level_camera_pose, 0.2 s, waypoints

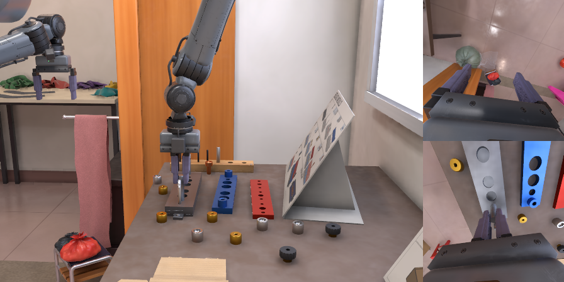R -77 380 1100, 0 100 0, 100 0 -6, 15. L -481 217 1406, 0 100 0, -100 0 -5, 94. Base. Camera 466, 0 25 97, 100 0 0
R481595525500600500600500494015 L380554601500600500400500495094 B500500500

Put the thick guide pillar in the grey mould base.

R481598525500600500600500493000
